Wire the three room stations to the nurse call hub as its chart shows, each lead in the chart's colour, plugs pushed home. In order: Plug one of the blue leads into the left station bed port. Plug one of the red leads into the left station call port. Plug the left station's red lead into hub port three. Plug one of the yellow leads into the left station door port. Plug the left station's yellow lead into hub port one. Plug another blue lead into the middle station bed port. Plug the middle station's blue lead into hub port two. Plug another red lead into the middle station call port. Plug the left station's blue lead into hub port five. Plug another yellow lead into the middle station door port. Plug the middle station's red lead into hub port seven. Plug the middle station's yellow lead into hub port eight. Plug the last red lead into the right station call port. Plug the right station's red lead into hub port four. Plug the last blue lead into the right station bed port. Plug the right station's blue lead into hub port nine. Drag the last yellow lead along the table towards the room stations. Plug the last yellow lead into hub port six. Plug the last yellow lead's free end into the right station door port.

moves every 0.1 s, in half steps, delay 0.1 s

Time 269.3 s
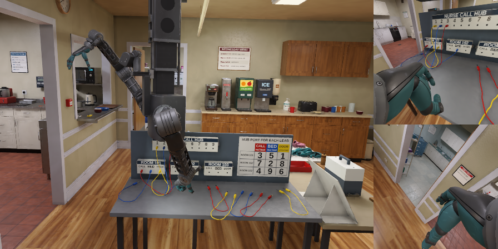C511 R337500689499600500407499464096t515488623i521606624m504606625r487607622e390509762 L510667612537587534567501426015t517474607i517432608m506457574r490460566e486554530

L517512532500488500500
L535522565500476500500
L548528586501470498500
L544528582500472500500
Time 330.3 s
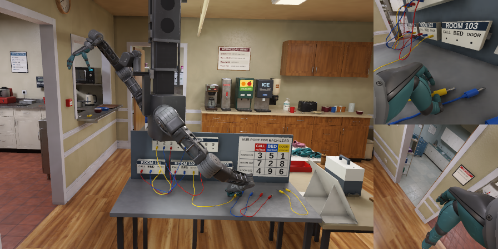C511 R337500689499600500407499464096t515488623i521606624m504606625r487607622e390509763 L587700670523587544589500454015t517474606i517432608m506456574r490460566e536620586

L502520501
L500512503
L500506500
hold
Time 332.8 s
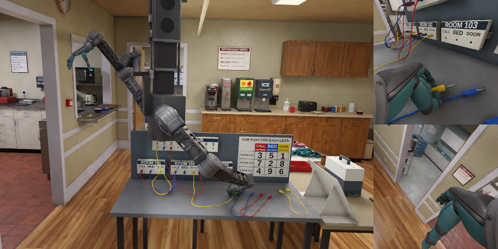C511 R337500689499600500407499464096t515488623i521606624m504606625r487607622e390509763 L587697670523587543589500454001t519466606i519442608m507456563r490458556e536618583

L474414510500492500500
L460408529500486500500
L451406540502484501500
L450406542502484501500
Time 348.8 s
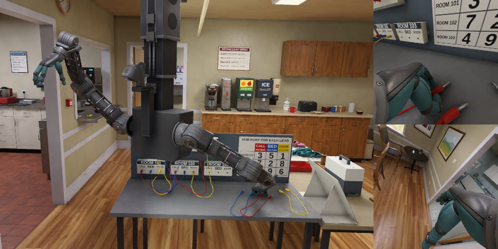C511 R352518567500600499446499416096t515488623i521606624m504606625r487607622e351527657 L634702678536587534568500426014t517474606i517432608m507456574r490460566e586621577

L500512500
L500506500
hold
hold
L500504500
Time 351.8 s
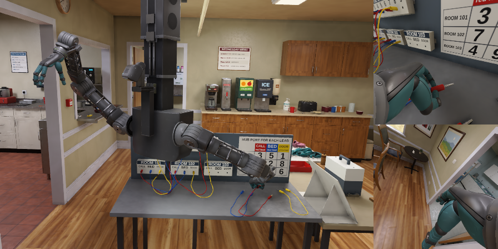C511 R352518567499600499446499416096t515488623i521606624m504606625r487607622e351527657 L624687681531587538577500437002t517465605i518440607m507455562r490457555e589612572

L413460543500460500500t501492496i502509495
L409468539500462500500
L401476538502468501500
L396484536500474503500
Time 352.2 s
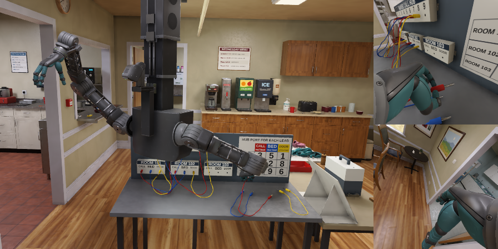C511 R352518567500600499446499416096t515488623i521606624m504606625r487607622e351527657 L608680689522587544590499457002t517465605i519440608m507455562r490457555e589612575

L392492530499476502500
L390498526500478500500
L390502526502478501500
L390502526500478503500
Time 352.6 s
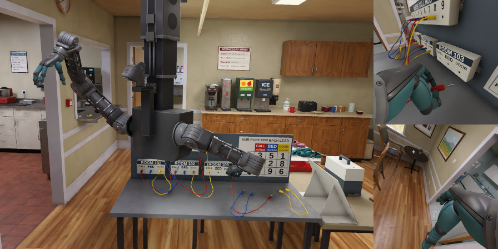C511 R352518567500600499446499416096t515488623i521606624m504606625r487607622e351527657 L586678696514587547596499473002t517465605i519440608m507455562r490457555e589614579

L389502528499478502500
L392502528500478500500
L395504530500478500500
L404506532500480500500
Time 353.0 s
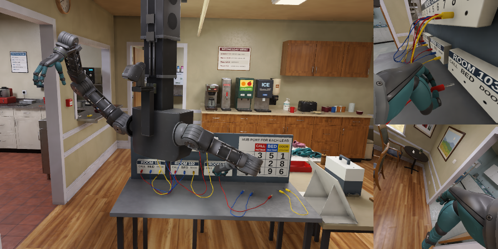C511 R352518567500600499446499416096t515488623i521606624m504606625r487607622e351527657 L563678702505587549599500489002t517465605i519440608m507455562r490457555e588617586

L431512539500486500500
L467520543t501490496i501510495
L492516535
hold
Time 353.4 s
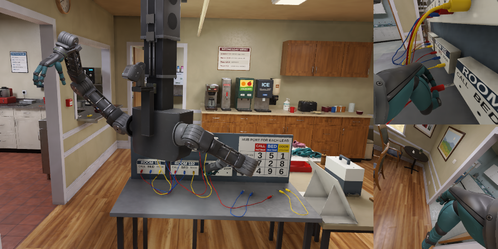C511 R352518567500600499446499416096t515488623i521606624m504606625r487607622e351527657 L548681710501587549600500499002t517464605i519440608m507455562r490457555e585623598

L500502503
hold
hold
hold
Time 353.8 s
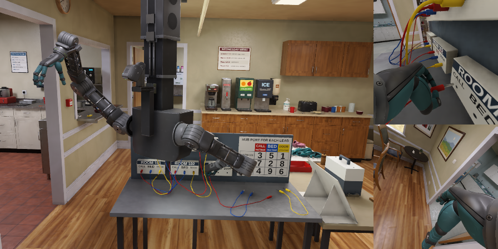C511 R352518567500600499446499416096t515488623i521606624m504606625r487607622e351527657 L548682711501587549600500499001t517464606i518440608m507455562r490457555e584623599

hold
L504506501
L507512504500498500500
L506514505
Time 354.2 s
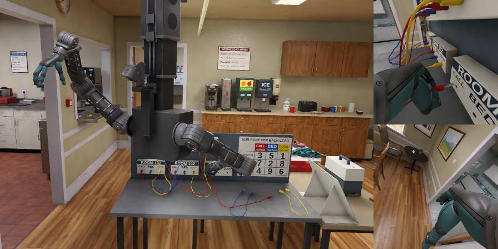C511 R352518567499600499446499416096t515488623i521606624m504606625r487607622e351527657 L549683712501587549600500499001t517464606i518440608m507455562r490457555e584623599

L506512505500498500500
L505508507500498500500
L502502510
L500500510
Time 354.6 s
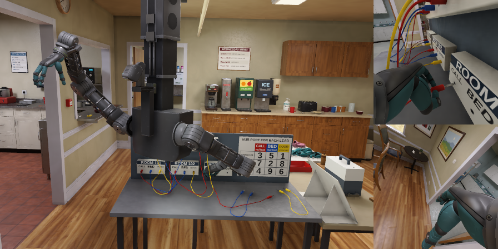C511 R352518567500600499446499416096t515488623i521606624m504606625r487607622e351527657 L550685713500587549600500500001t517464606i518440608m507455562r490457555e583624601

L498500509
L501498506
L501496506
L500496503
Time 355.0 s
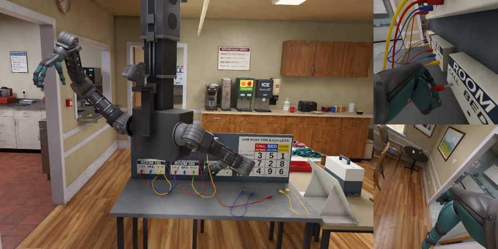C511 R352518567500600499446499416096t515488623i521606624m504606625r487607622e351527657 L550684715500587549600500501001t517464606i518440608m507455562r490457555e583624602

hold
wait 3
L500500503
L501500506
L501500511
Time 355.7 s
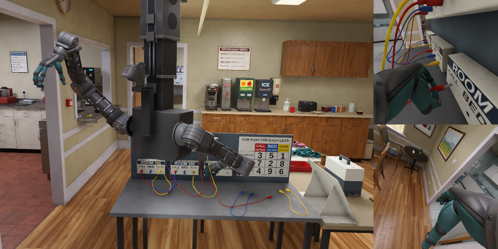C511 R352518567500600499446499416096t515488623i521606624m504606625r487607622e351527657 L550684715500587549600500500001t517464606i518440608m507455562r490457555e583624602

L500500513
L500498516t502489495i502512494
L502498520t503487493i503514492
L502496525t503485492i503516491
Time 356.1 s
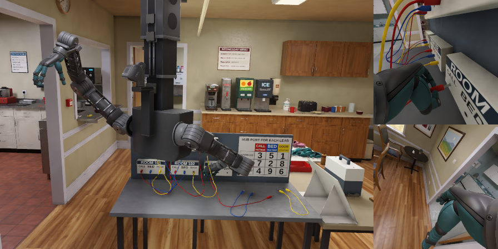C511 R352518566499600499446499416096t515488623i521606624m504606625r487607622e351527657 L550684716499588548600500501001t516464605i518440608m507455562r490457555e582624605

L504496527t504483490i504517489
R500502503 L503494531t505481489i504520487
L505494532t506480488i504521485
L503496528i505521486
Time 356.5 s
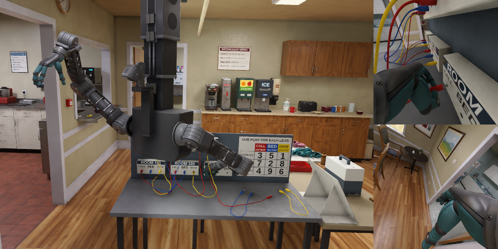C511 R352518566499600499446499416096t515488623i521606624m504606625r487607622e351527657 L550685718499588548600500501001t515463605i518440608m507455562r490457555e582625607

L503496534t506480488
L504496539
L504494539
L504494537
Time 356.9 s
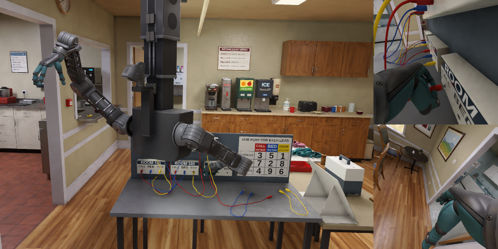C511 R351518566499600499446499416096t515488623i521606624m504606625r487607622e351527657 L550685720499588548600500501001t515463604i518440607m507455562r490457555e581625609

hold
hold
hold
hold
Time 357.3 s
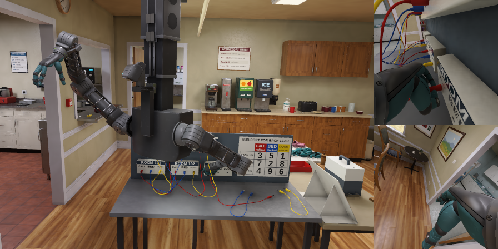C511 R352518566499600499446499416096t515488623i521606624m504606625r487607622e351527657 L550684722499588548600500501001t515463605i518440607m507455562r490457555e580625610

L501498508t503489495i502512495
L500500500t500500499i500501500
L500502497t500502500i500498500
L500504497t500504501i500496500
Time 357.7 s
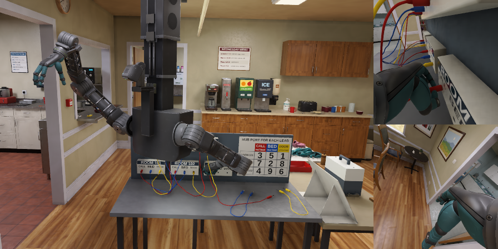C511 R352518567499600499446499416096t515488623i521606624m504606625r487607622e351527657 L550684722500587549600500501002t515465605i518440608m507455562r490457555e581625609

Lt500504502i500496500
hold
Lt500502500m500501503r500501503
Lt502502499m500501506r500502506
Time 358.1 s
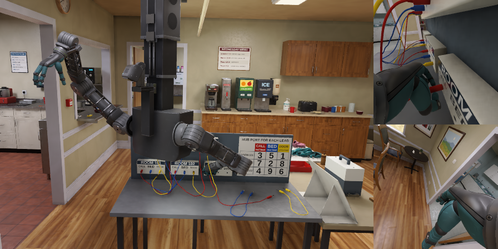C511 R352518567499600499446499416096t515488623i521606624m504606625r487607622e351527657 L550685721500587549600500500008t515469606i518435608m507455562r490457556e581625609

L500498500t502502500r500503507
L500496497t502502500m500500506r500501506
L501494496m500500506r500500504
L501486493t501501500r500500503
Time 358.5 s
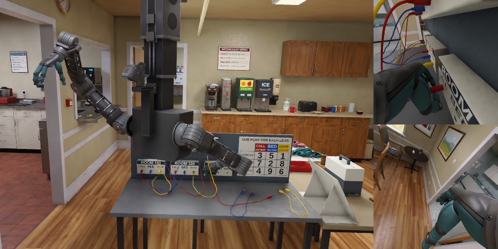C511 R352518567499600500446499416096t515488623i521606624m504606625r487607622e351527657 L550684721500587549600500500010t517471606i518435608m507456570r490460563e581625608

L502478488t500503500i499497500m500500503
L508466475500502500500
L520464460500508500500
L548480451500520500500
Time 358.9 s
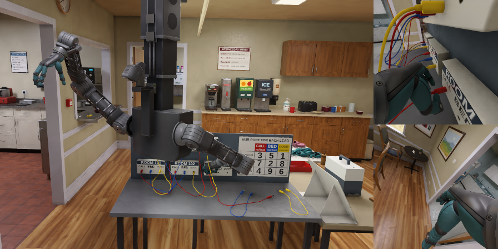C511 R352518567499600500446499416096t515488623i521606624m504606625r487607622e351527657 L551679718500587549600500499014t517474606i517433608m507456574r490460566e583623605

L572504450500532500500
L585516451500538500500
L589518452500540500500
L589518452500540500500
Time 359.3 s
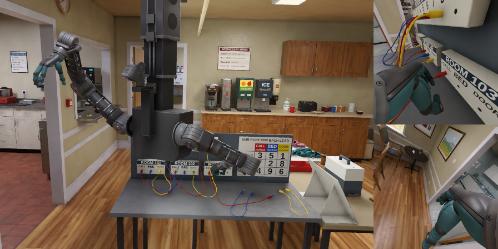C511 R352518567499600500446499416096t515488623i521606624m504606625r487607622e351527657 L566679707511587548597500477014t517474606i517432608m507456574r490460566e587619591

L591520453500540500500
L591518453500540500500
L591518453500540500500
L589518452501540498500
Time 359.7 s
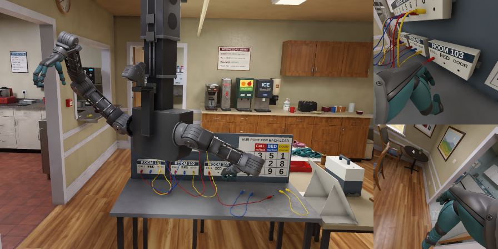C511 R352518567499600500446499416096t515488623i521606624m504606625r487607622e351527657 L585683697524587542587500451014t517474606i517432608m507456574r490460566e589615579

L589518452501540498500
L589520452500540500500
L592518454500540500500
L592518454498540499500
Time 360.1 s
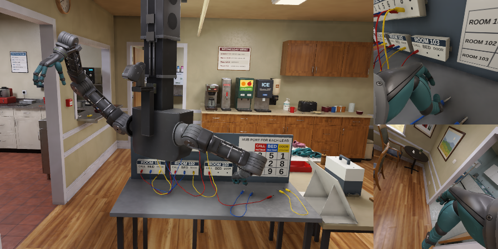C511 R352518567499600500446499416096t515488623i521606624m504606625r487607622e351527657 L604687687535587534570500428014t517474606i517432608m507456574r490460566e589610571

L589518454498538499500
L589520454500538500500
L591520453500540500500
L592518451498540499500
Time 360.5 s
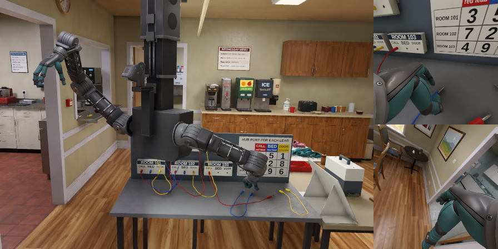C511 R352518567499600500446499416096t515488623i521606624m504606625r487607622e351527657 L622691677543587523547500412014t517474606i517432608m507456574r490460566e589608567

L585516456498538499500
L558512470500526500500
L526506488500512500500
hold
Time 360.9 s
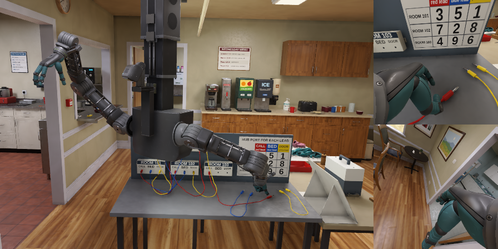C511 R352518567500600499446499416096t515488623i521606624m504606625r487607622e351527657 L637693669547587513527500404014t517474606i517432608m507456574r490460566e589608567

L502500501
hold
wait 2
L517514501501496498500
L533528504501494498500
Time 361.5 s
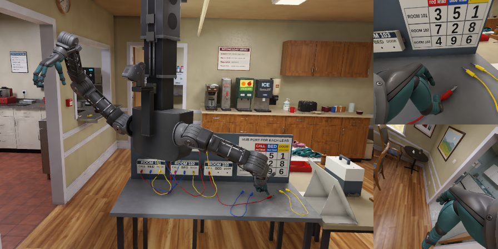C511 R352518567499600499446499416096t515488623i521606624m504606625r487607622e351527657 L637693669547587512526499404014t517474606i517432608m507456574r490460566e589608567

L536532506501492498500
L526528506
L517526501
L508524499
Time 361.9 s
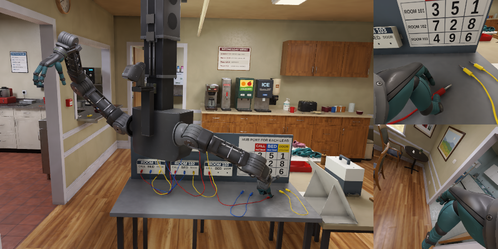C511 R352518567500600499446499416096t515488623i521606624m504606625r487607622e351527657 L643699670547587515531500405015t517474606i517432608m507456574r490460566e588612571

L504522501
L503518500
L502512501
hold
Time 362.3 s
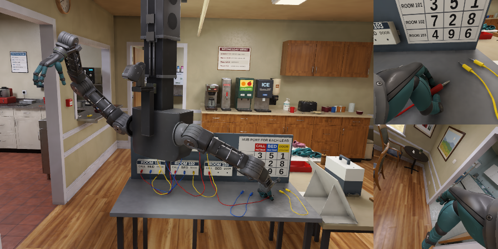C511 R352518567500600499446499416096t515488623i521606624m504606625r487607622e351527657 L645704670547587515531500405015t517474606i517432608m507456574r490460566e587616574

Lt500500501
hold
hold
L498502499t501496499i501504499m500500499r500500499
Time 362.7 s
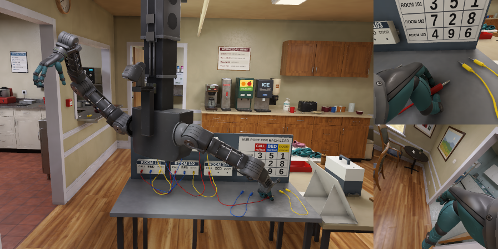C511 R352518567499600499446499416096t515488623i521606624m504606625r487607622e351527657 L645704670547587515531500405014t517474606i517432607m507456574r490460566e587617574

L498500499t501492498i501508497m500500497r500500497
Lt501490497i502509496
L500498500t501490497i502509497m500500497r500500497
Lt501486494i502512494m500500497r500500497
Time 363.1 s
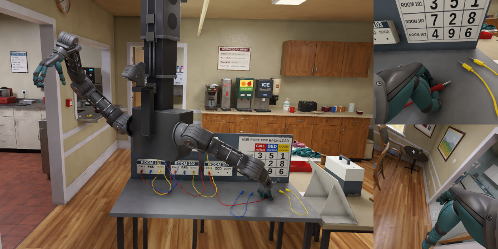C511 R352518567500600499446499416096t515488623i521606624m504606625r487607622e351527657 L645704670547587515531500405003t518466604i519439605m507456571r490460563e587617574

Lt501491497i501509497m500500497
Lt501494498i501507498m500500497r500500497
Lm500500497r500499497
Lt501493497i501509496m500500497
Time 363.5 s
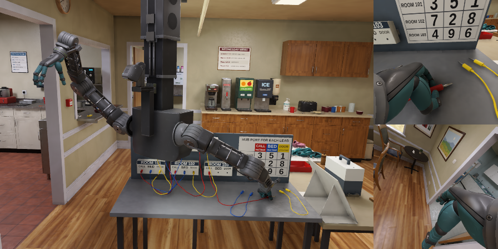C511 R352518567499600499446499416096t515488623i521606624m504606625r487607622e351527657 L645704670547587515531500405001t517464605i518440607m507456567r490460559e587616574

Lt501492497i502510496m500500497r500499498
L500498500
L497482500500498500500m500499498r500499499
L491464505500496500500
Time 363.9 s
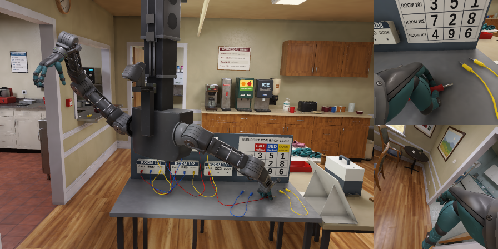C511 R352518567499600499446499416096t515488623i521606624m504606625r487607622e351527657 L645703670547587515531500405001t517465605i519440607m507456564r490459557e587616574

L473448514500488500500
L451440522500478500500i501509494r500499499
L437438526500472500500
L434438526500470500500t502490495i502510494
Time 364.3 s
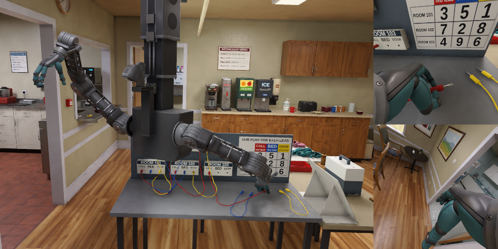C511 R352518567499600500446499416096t515488623i521606624m504606625r487607622e351527657 L638692673546587520541500409002t517465606i518441607m507455563r490457556e589610570

L432438527500470500500t502488494i502512493
L427434528502468501500t502486492i503514491
L422432529500466503500t503484491i504516489
L422428529499466502500t503482490i504518488
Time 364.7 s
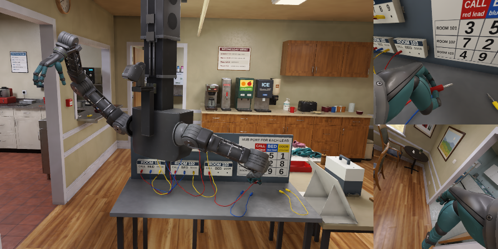C511 R352518567499600499446499416096t515488623i521606624m504606625r487607622e351527657 L623679679540587530560500420002t517465605i518441607m507455563r490457556e590605566

L419428529500466500500t504480488i505520486
L420428528500464500500
L417430528500464503500t504479487
L419426529500466503500i505521485
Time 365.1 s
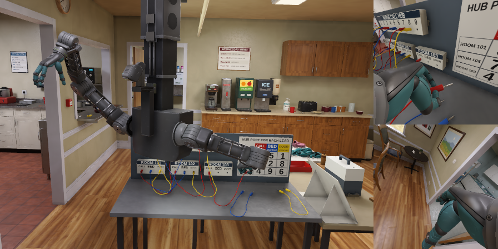C511 R352518567499600499446499416096t515488623i521606624m504606625r487607622e351527657 L606665685532587538578499437001t517465606i518441607m507455563r490457556e591601565

L419428529500466500500
L419428529500464500500t503480489i504519487
L421428530500464500500t503485492i504516490m500499499r499499499
L419430529500466503500t502489495i502512493m500499498
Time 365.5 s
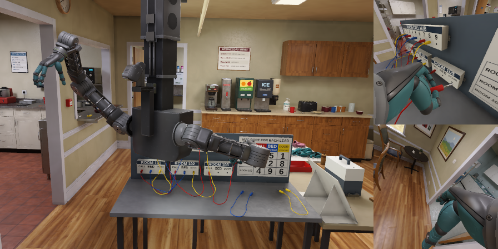C511 R352518567499600499446499416096t515488623i521606624m504606625r487607622e351527657 L589650692521587545591500458001t517464606i518441608m507455563r490457556e592600568

L415434528500464503500t502491496i502511494m500500499
L410440527500464500500
L404448525500468500500
L400460521500476500500m500500501r500501501
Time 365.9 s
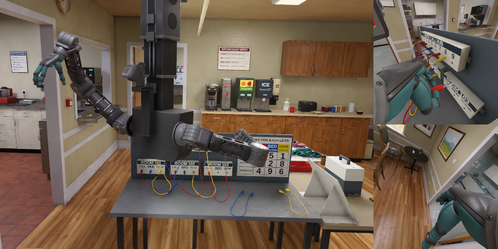C511 R352518567500600499446499416096t515488623i521606624m504606625r487607622e351527657 L571637697509587549598500481002t518465606i518441608m507455562r489456555e593601576

L395472517500484500500e497522547
L391480516500492500500e493534546
L388492514500496503500e490534546
L387498511500496503500
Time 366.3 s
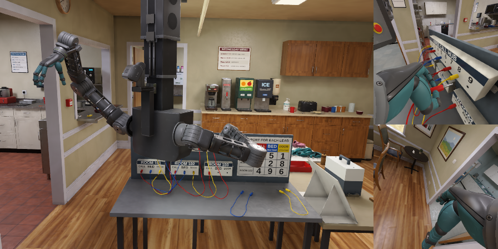C511 R352518567500600499446499416096t515488623i521606624m504606625r487607622e351527657 L549631701504587549600500491002t518465606i518441608m507455563r489457556e593605586

L386504507500494500500e487532551
L386504507e480544556
L386504507502496501500e476540561
L387502508502496501500e474532567
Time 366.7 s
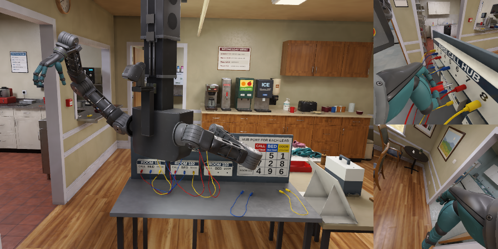C511 R352518567499600499446499416096t515488623i521606624m504606625r487607622e351527657 L525632703503587550600500494002t518465606i518441608m507455563r489457556e590612597

L389502509500496500500e463542573
L389504509500496500500e453546576
L392506512499496502500e453536576
L402508518500496500500e447536571
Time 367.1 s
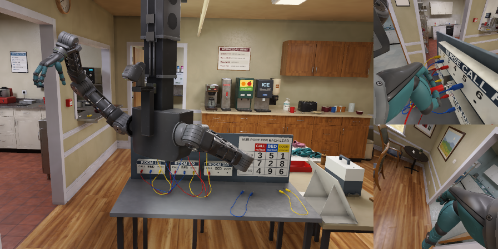C511 R352518567499600499446499416096t515488623i521606624m504606625r487607622e351527657 L502633705501587550600500497002t518465606i518441608m507455563r489457556e583620611

L436514530e448540553
L470520537e461532532
L494516529
L501506514
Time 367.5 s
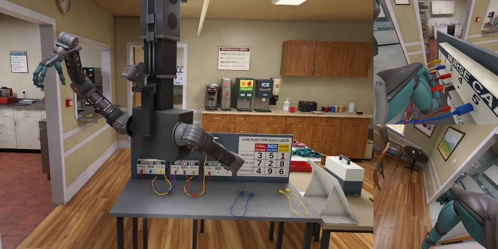C511 R351518567499600499446499416096t515488623i521606624m504606625r487607622e351527657 L491636711501587550600500499002t518465606i518441608m507455563r489457556e573627623

hold
hold
hold
Li503511493
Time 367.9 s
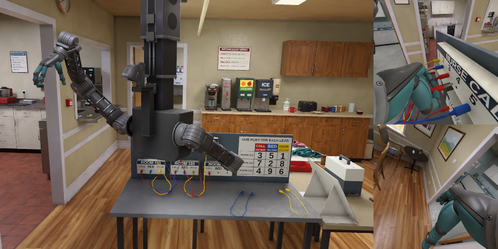C511 R352518567499600499446499416096t515488623i521606624m504606625r487607622e351527657 L491637712500587550600500499002t518465606i518441608m507455563r489457556e572627623

hold
hold
hold
hold
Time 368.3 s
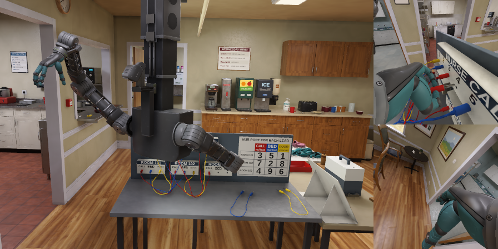C511 R352518567499600499446499416096t515488623i521606624m504606625r487607622e351527657 L491637712500587550600500499002t517465606i522441608m507455563r489457556e572627623

hold
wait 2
L502502501500498500500
L503508503500494500500t503491496i499511492
L505516504500490500500
